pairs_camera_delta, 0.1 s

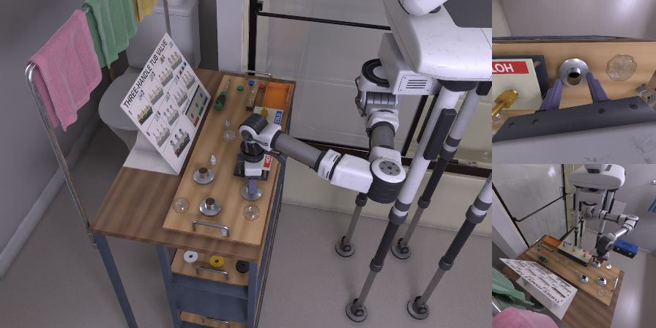R 18 59 1381, -1 69 72, 2 72 -69, 46. Camera 1096, 2 -69 -72

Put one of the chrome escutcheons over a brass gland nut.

position x=+0 y=+9 z=+9 rotation rx=+0.0 ry=-0.1 rz=+0.0
